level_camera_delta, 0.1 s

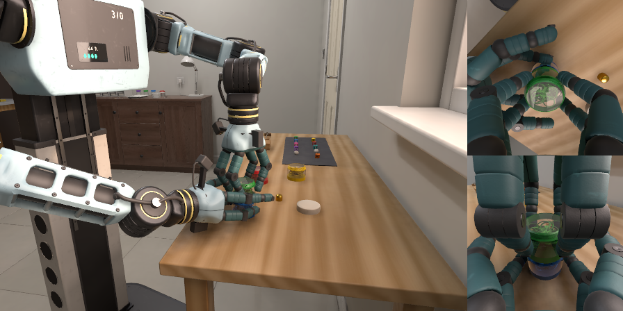R 14 259 587, 72 19 66, 68 0 -74, 112, tips 19 -66 131, 19 66 131, -19 30 137, -19 -30 137. L 17 234 589, 0 100 0, 75 0 66, 30, tips 19 23 130, 19 -23 130, -19 -23 130, -19 23 130. Base. Camera 1077, 0 27 96, 100 2 0

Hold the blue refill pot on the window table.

R500500500500500500500t500500500i500500500m500486498r500514498 L501502500500575499485t499486496i502525490m502525490r502475490 B500500500
